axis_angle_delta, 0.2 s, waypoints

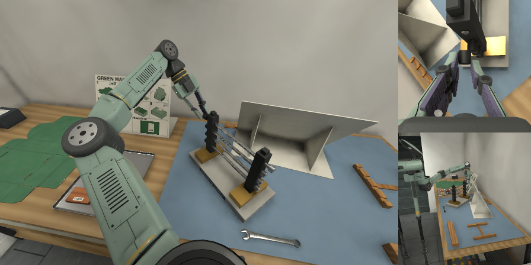R 751 8 221, -23 -53 -82, -57 75 -33, 19. Base. Camera 240 3 562, 75 3 -66, 3 -100 0

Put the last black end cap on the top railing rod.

position: 0.0 0.0 0.0; rotation: 0.42 -0.80 0.42 0.2; gripper: 0.0
